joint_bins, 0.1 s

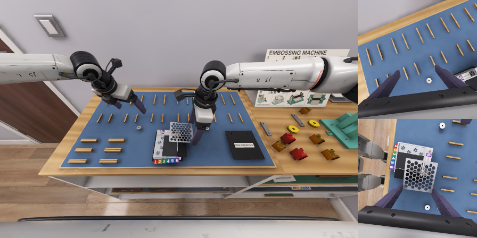R joints 96 28 -102 102 -84 73 -17, 432 -59 928, -1 12 -99, 100 1 -1, 99. L joints 110 48 -119 103 -93 57 41, 548 225 952, 33 -9 -94, -26 -97 0, 120. Torso joints 387. Base. Head 0 50. Camera 147 0 1352, 64 0 -77, 0 -100 0

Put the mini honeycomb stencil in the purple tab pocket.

126 133 130 125 129 125 120 190 128 128 128 128 128 128 128 238 128 128 128 128 128 128
